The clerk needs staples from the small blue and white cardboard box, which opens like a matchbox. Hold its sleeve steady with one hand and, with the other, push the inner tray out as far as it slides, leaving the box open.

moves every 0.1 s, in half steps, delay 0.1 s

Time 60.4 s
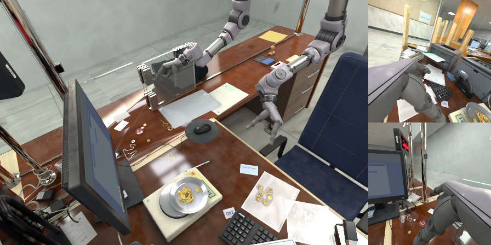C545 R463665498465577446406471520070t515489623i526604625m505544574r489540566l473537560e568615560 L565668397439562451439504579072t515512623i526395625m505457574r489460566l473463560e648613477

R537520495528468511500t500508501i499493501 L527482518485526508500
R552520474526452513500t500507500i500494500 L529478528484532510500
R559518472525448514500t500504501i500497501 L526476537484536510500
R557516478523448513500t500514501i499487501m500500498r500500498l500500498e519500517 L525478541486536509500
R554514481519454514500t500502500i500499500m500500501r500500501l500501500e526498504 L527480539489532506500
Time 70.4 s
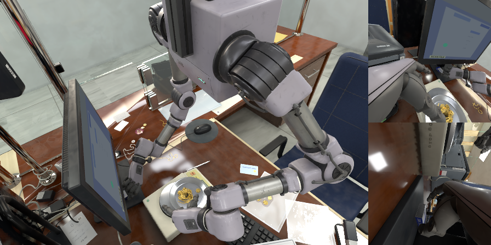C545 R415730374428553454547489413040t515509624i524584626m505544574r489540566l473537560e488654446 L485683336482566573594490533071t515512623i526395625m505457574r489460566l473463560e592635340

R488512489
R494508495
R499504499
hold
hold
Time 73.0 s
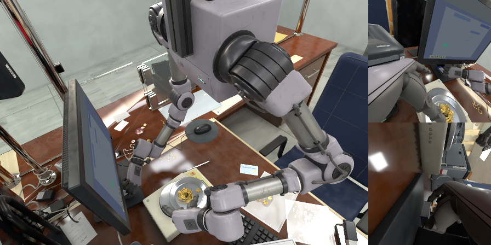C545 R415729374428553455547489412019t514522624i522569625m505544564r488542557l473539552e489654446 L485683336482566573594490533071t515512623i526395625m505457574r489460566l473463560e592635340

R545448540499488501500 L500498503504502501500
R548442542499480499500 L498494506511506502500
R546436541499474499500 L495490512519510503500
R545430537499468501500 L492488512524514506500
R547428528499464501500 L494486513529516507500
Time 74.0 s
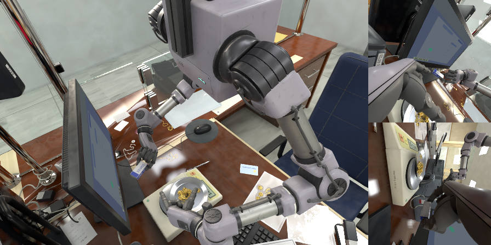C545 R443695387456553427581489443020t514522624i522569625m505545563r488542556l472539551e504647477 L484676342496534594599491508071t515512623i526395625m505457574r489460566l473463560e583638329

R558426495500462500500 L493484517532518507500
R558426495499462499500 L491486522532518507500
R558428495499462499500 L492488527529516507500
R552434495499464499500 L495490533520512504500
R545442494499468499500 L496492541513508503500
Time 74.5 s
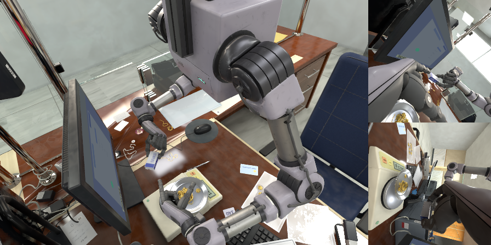C545 R459676386482553417595489472020t514522624i522569625m505545563r488542556l472539551e504646478 L482671348510506599600498490071t515512623i526395625m505457574r489460566l473463560e572645332

R534454495499476499500 L497498546507506501500
R521470497499484499500 L499500544
R511484499 L501500535
R506494500499496499500 L500500524
L501500511
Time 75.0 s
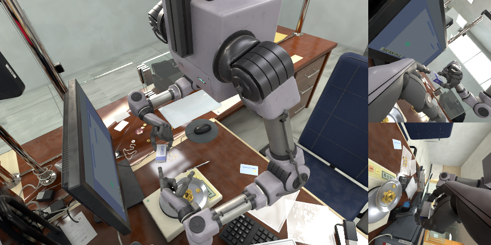C545 R468666385497553415599489490020t514522624i522569625m505545563r488542556l472539551e504648474 L482670359514500599599500486071t515512623i526395625m505457574r489460566l473463560e569648342

R499500499
L500500500
hold
hold
L499500507501500501500
L498502514501502501500
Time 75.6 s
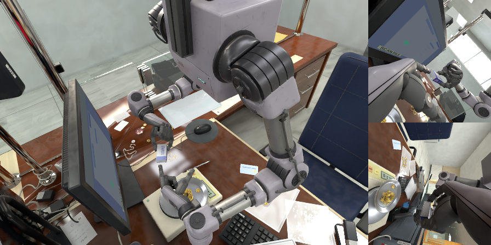C545 R468666385498553415599489491020t514522624i522569625m505545563r488542556l472539551e504648474 L482670361514500599599500486071t515512623i526395625m505457574r489460566l473463560e569648344

L497502524503502500500
L496502531503502500500
Rt504515497r500501500l500501500 L498502536501502501500
L499500534
L499498534
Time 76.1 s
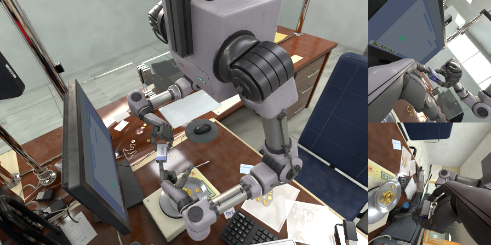C545 R468666385498553415599489491020t515522624i522569625m505545563r488543556l472540551e504648474 L481671367516498599599501484071t515512623i526395625m505457574r489460566l473463560e567650351

L501500535
L501500535
L501500535
L499500534
L499498531
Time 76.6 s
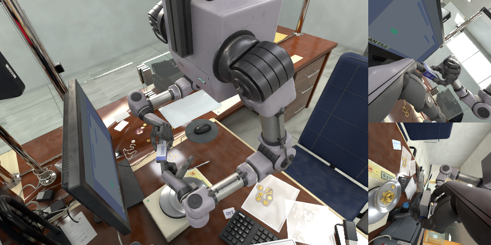C545 R468666385498553415599489491020t516522624i522569625m505545563r488543556l472540551e504648474 L481670377516498599599501484072t515512623i526395625m505457574r489460566l473463560e566649362

L500498524i500501500
L502500515
Rt501515497
hold
hold
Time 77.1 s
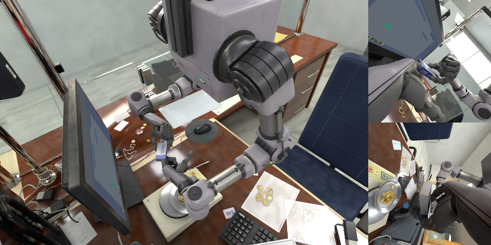C545 R468666385498553415599488491020t516522624i522569625m505545563r488543556l472540551e504648474 L481670382515498599599501485072t515512623i526394624m505457574r489460566l473463560e565649368

L500500503
Li500502501
hold
L500500500
Li500502500
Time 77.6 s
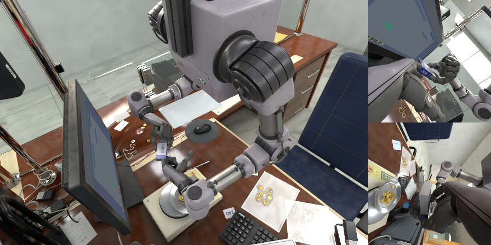C545 R468666385498553415599488491020t516522624i522569625m505545563r488543556l472540551e504648474 L481670382515498599599501485072t515512623i526395624m505457574r489460566l473463560e565649369

hold
hold
hold
Li500504501
Li499505502
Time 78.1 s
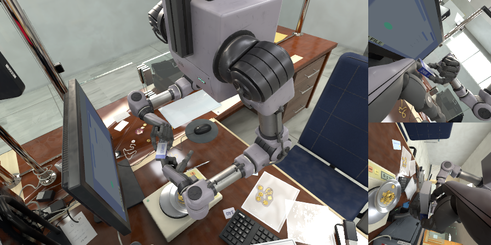C545 R468666385498553415599488491020t516522624i522569625m505545563r488543556l472540551e504648474 L481670382515498599599501485071t515512623i526395624m505457574r489460566l473463560e565649369

Li499507502
Li499508502
Li499508502
Li499507502
hold
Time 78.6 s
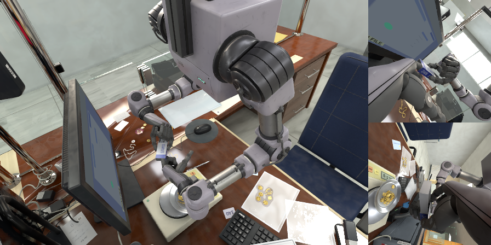C545 R468666385498553415599488491020t516522624i522569625m505545563r488543556l472540551e504648474 L481670382515498599599501485068t515512623i525402626m505457574r489460566l473463560e565649369

Rt501515497i499486497
hold
hold
Li500501500
Li500500499
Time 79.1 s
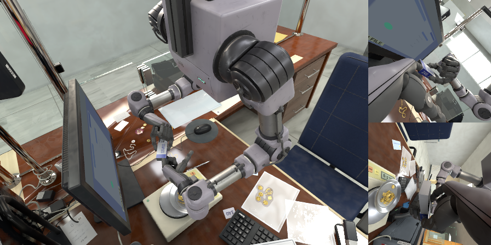C545 R468666385498553415599488491020t515523624i522569626m505545563r488543556l472540551e504648474 L481670382515498599599501485066t515512623i525405627m505457574r489460566l473463560e565649368

Li500499500
Li500499500
hold
hold
hold
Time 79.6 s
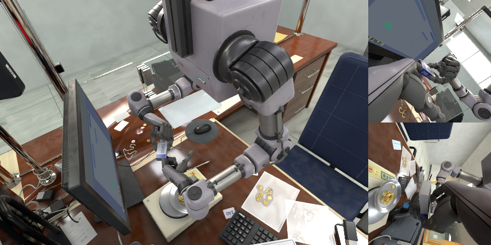C545 R468666385498553415599489491020t514523624i522569626m505545563r488543556l472540551e504648474 L481670382516498599599501484067t515512623i525403627m505457574r489460566l473463560e565649369

hold
Li500500499
Li500500499
Li500499500
Li500503501
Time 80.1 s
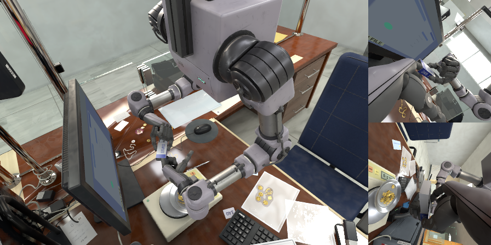C545 R468666385498553415599489491020t514523624i522569626m505545563r488543556l472540551e504648474 L481670382516498599599501484067t515512623i525403626m505457574r489460566l473463560e565649369

hold
Li500503501
hold
Li500502500
Li500502500
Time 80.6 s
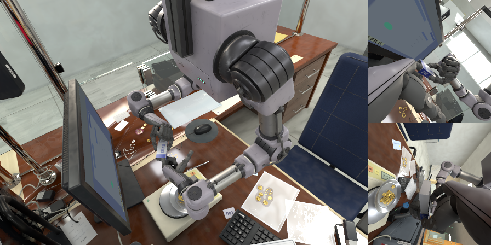C545 R468666385498553415599489491020t514523624i522569626m505545563r488543556l472540551e504648474 L481670382516498599599501484067t515512623i525404627m505457574r489460566l473463560e565649369

Li500501500
hold
hold
hold
hold
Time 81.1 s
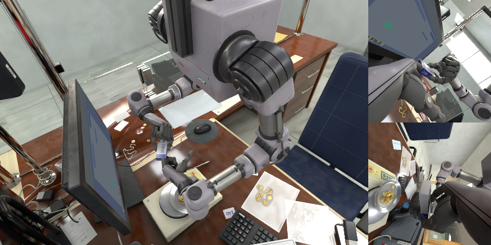C545 R468666385498553415599489491020t514523624i522569626m505545563r488543556l472540551e504648474 L481670382516498599599501484067t515512623i525405627m505457574r489460566l473463560e565649368

hold
hold
hold
hold
Li500502500
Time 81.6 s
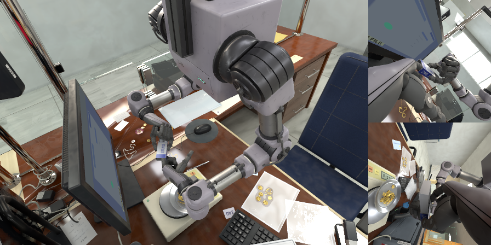C545 R468666385498553415599489491020t514523624i522569626m505545563r488543556l472540551e504648474 L481670382516498599599501484067t515512623i525405627m505457574r489460566l473463560e565649369

hold
Li500502501
Li500502501
Li500501500
Li500501500
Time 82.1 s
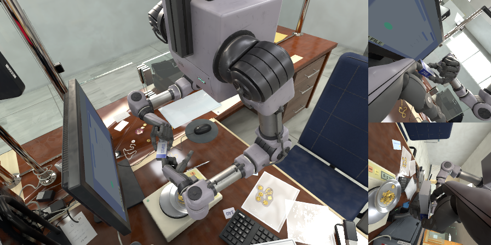C545 R468666385498553415599489491020t514523624i522569626m505545563r488543556l472540551e504648474 L481670382516498599599501484066t515512623i525406627m505457574r489460566l473463560e565649368

Li500499500
hold
hold
Rt504514497i499485496
hold
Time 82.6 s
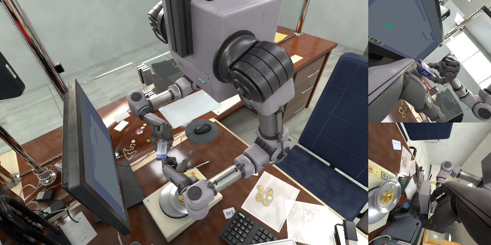C545 R468666385498553415599489491020t514523624i522569626m505545563r488543556l472540551e504648474 L481670382516498599599501484067t515512623i525404627m505457574r489460566l473463560e565649369

Li500499500
hold
Li500499499
Li500499499
hold
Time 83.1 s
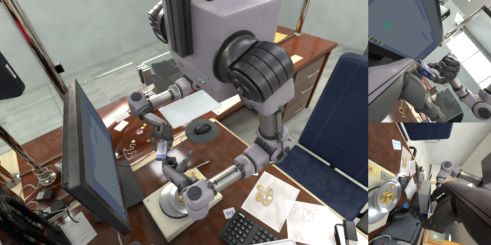C545 R468665385498553415599489491020t516522624i522569626m505545563r488543556l472540551e504648474 L481670382516498599599501484067t515512623i525403627m505457574r489460566l473463560e565649369

Rt501514497
Li500501500
Li500502501
Li500503501
hold
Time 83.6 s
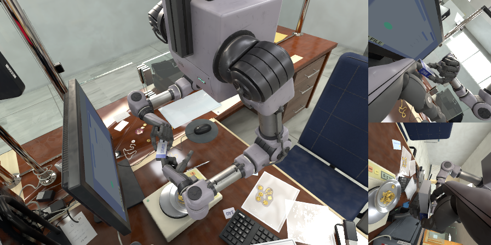C545 R468665385498553415599489491020t515522624i522569626m505545563r488543556l472540551e504648474 L481670382516498599599501484068t515512623i525402626m505457574r489460566l473463560e565649369

hold
hold
hold
hold
hold
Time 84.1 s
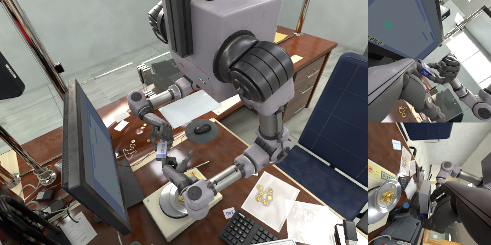C545 R468666385498553415599489491020t515523624i522569626m505545563r488543556l472540551e504648474 L481670382516498599599501484067t515512623i525404627m505457574r489460566l473463560e565649369

hold
hold
hold
hold
Li500502500
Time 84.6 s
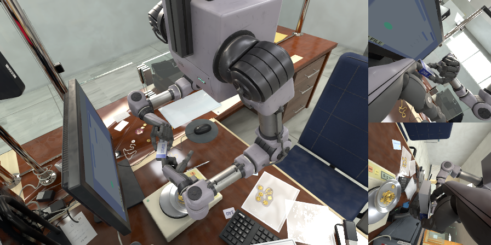C545 R468666385498553415599489491020t515523624i522569626m505545563r488543556l472540551e504648474 L481670382516498599599501484067t515512623i525404627m505457574r489460566l473463560e565649369

hold
hold
Li500502501
Li500502501
Li500501500
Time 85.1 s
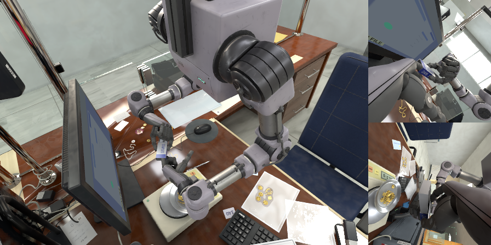C545 R468665385498553415599489491020t515523624i522569626m505545563r488543556l472540551e504648474 L481670382516498599599501484066t515512623i525405627m505457574r489460566l473463560e565649369

Li500501500
hold
Li500499500
hold
hold
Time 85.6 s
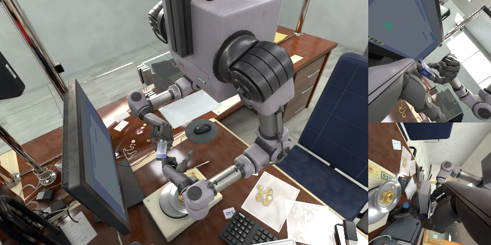C545 R468666385498553415599489491020t515523624i522569626m505545563r488543556l472540551e504648474 L481670382516498599599501484066t515512623i525405627m505457574r489460566l473463560e565649368

hold
hold
hold
hold
hold
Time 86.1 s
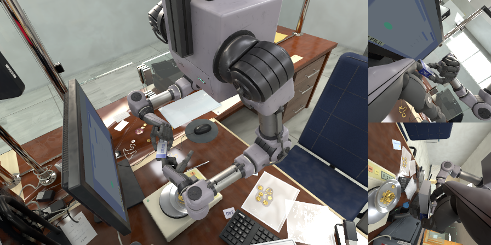C545 R468666385498553415599489491020t515523624i522569626m505545563r488543556l472540551e504648474 L481670382516498599599501484067t515512623i525404627m505457574r489460566l473463560e565649369

hold
Li500499500
hold
hold
hold
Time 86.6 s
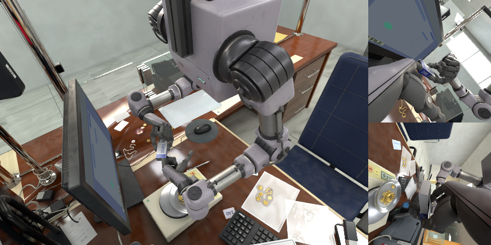C545 R468666385498553415599489491020t515523624i522569626m505545563r488543556l472540551e504648474 L481670382516498599599501484067t515512623i525403627m505457574r489460566l473463560e565649369

hold
hold
Li500499500
hold
Li500499499
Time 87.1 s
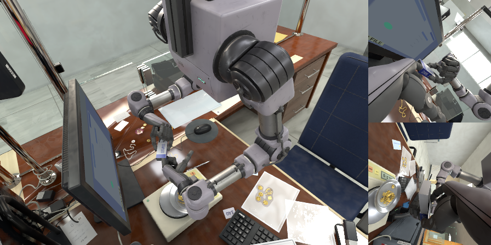C545 R468666385498553415599489491020t515523624i522569626m505545563r488543556l472540551e504648474 L481670382516498599599501484068t515512623i525403627m505457574r489460566l473463560e565649369

hold
Li500499499
hold
Li500501501
Li500502501
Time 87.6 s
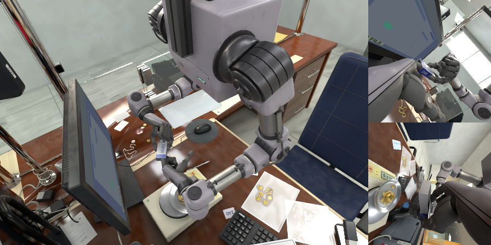C545 R468666385498553415599489491020t515523624i522569626m505545563r488543556l472540551e504648474 L481670382516498599599501484068t515512623i525401626m505457574r489460566l473463560e565649369

hold
Li500502500
hold
hold
L501500493i500501500
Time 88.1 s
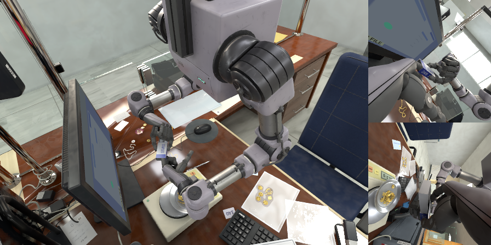C545 R468666385498553415599489491020t515523624i522569626m505545563r488543556l472540551e504648474 L481670382516498599599501484067t515512623i525403626m505457574r489460566l473463560e565649369

L500500482i500502501
L499500462i500502501
L499502446
L499502432i500501500
L500502425i501493498
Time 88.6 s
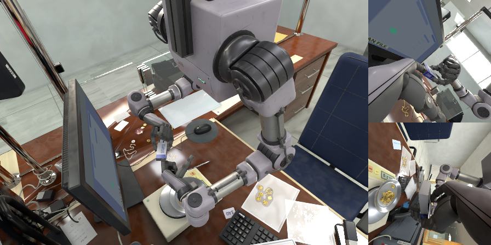C545 R468666385498553415599489491020t515523624i522569626m505545563r488543556l472540551e504648474 L481670375516498599599501484066t515512623i525405627m505457574r489460566l473463560e566650360

L500502425497498500500i501490498
R499502499 L501506432491494498500
R494508500500504500500 L504508445486490495500
R486518504500510500500 L507510456478488494500i500499500
R475536507500518500500 L509512463473484495500
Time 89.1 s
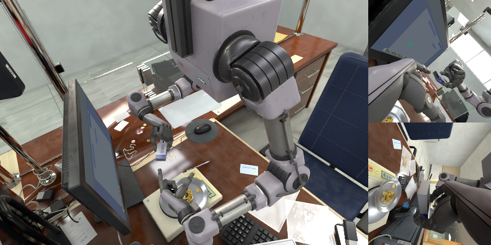C545 R467666385497553415599489490020t515523624i522569626m505545563r488543556l472540551e504648474 L481672356512504599599499488071t515512623i526396625m505457574r489460566l473463560e569648340

R461554508500524500500 L511514467468480493500
R451568510500532500500 L511514470467480492500
R444576509500538500500 L509516468467480492500
R441580512499540499500 L508516470467480492500
R441580509497540500500 L508514470467480492500
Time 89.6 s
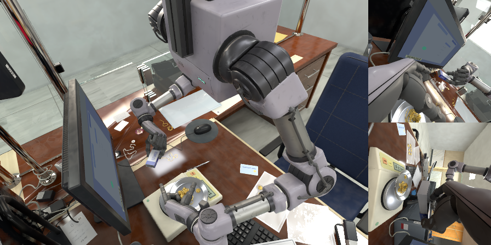C545 R456681387478552418594488467020t515523624i522569626m505545563r488543556l472540551e503646479 L483677347497532595599491506071t515512623i526396625m505457574r489460566l473463560e581641333

R441580509499540501500 L510514471467480492500
R441580509500540500500 L510514471468480493500
R444578504500540500500 L508514475471482493500
R443578495500538500500 L506512478476486494500
R448578481500538500500 L503510484481490497500
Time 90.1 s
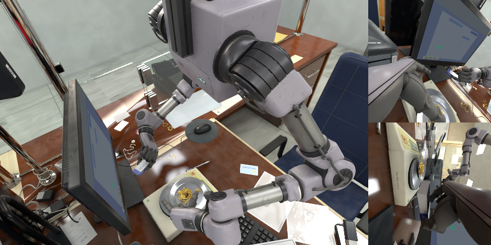C545 R439702390451551429576486437020t515523624i522569626m505545563r488543556l472540551e503647476 L485681338485558580596489526071t515512623i526396625m505457574r489460566l473463560e590635336

R450576466500538500500 L501506490489494498500
R455570457500532500500 L501502496494496498500
R457562454500526500500
R458552457500518500500
R459546459501510501500
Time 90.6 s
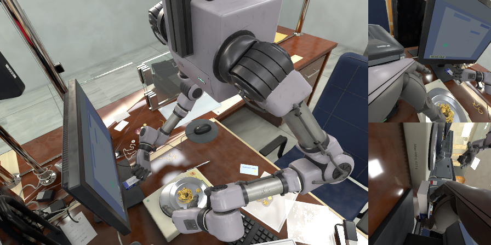C545 R426721382433551446555485418020t515523624i522569626m505545563r488543556l472540551e499652458 L485683335482566573594490533071t515512623i526396625m505457574r489460566l473463560e592635340

R463538467501504501500
R470532474
R479526484
R487520491
R494514495
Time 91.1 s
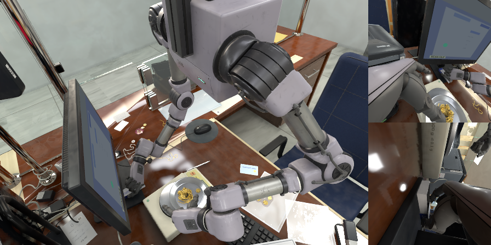C545 R417731374430550449551485415020t515523624i522569626m505545563r488543556l472540551e486654446 L485683336482566573594490533071t515512623i526396625m505457574r489460566l473463560e592635340

R497508497
R499504499501500499500
hold
hold
hold
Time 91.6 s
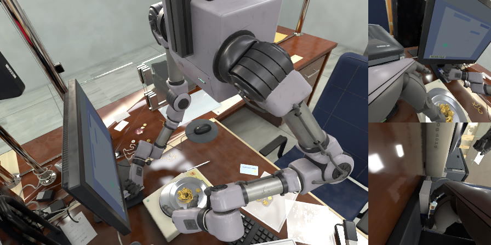C545 R416733374430551450551485415020t515523624i522569626m505545563r488543556l472540551e484654444 L485683336482566573594490533071t515512623i526396625m505457574r489460566l473463560e592635340

Rt501507499i500492498
Rt501500500i500499500
Rt500499500i500501500
hold
Rt500499500i500501500
hold
Rt500495500i500505500m500500501
Rt500493500i501508500m500499505r500498504l500498504
Rt500490500i501510500m500500506r500499505l501498505
Rt500491500i501509500m500500506r500499505l501498506
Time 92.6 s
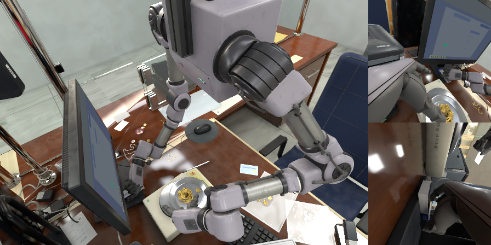C545 R416733374430551450551485415029t515516624i523576626m505544565r488543557l472540552e484654444 L485683336482566573594490533071t515512623i526396625m505457574r489460566l473463560e592635340

Rt500495500m500500505r500499505l500499504
Rm500499505r500499504l500500503
Rr500499503
Rr500499502l500500501
R501498501
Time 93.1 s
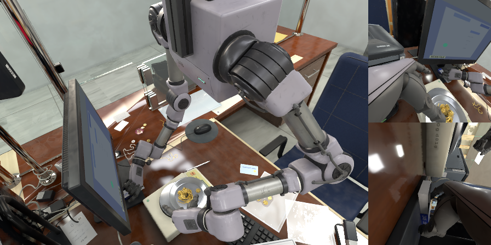C545 R416733374430551450551485415041t515508624i524585626m505543574r489541565l473538559e484654444 L485683336482566573594490533071t515512623i526396625m505457574r489460566l473463560e592635340

R504494504
R512488508
R519480514
R528472519
R534464525
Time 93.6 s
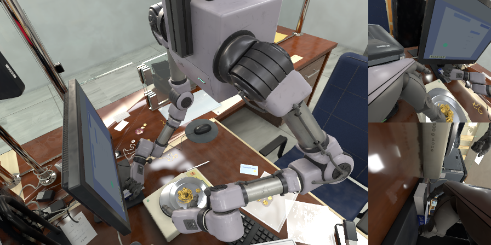C545 R418730375430551450551485415041t515508624i524585626m505543574r489540566l473538559e488654447 L485683336482566573594490533071t515512623i526396625m505457574r489460566l473463560e592635339

R539454532
R543446538
R549440544
R551436548
R550438546
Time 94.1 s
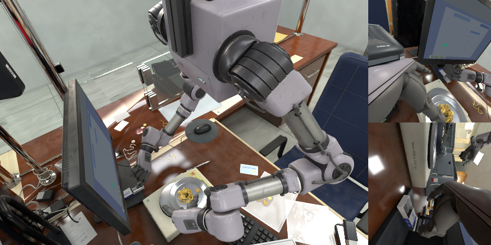C545 R429718384431552450551486415041t515508624i524585626m505543574r489540566l473538559e505650460 L485683336482566573594490533071t515512623i526396625m505457574r489460566l473463560e592635339

R544444541
R532458531
R521472521
R509486511
R504494504
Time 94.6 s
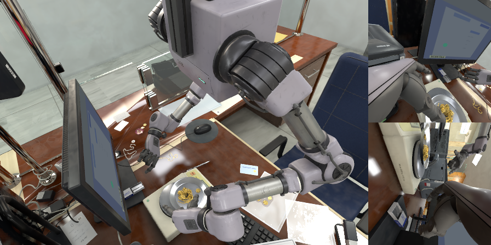C545 R439705394431551450551485415041t515508624i524585626m505543574r489540566l473538559e518643472 L485683336482566573594490533071t515512623i526396625m505457574r489460566l473463560e592635339

hold
hold
hold
hold
hold
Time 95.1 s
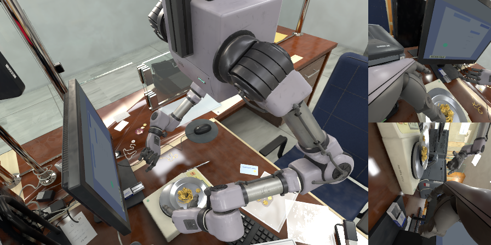C545 R439704394430551450551485415041t515508624i524585626m505543574r489540566l473538559e518643472 L485683336482566573594490533071t515512623i526396625m505457574r489460566l473463560e592635340

hold
hold
hold
hold
hold
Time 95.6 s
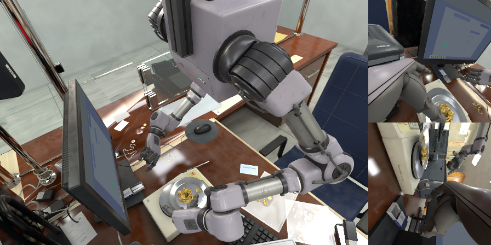C545 R439704394430551450551485415041t515508624i524585626m505543574r489540566l473538559e518643472 L485683336482566573594490533071t515512623i526396625m505457574r489460566l473463560e592635340

done
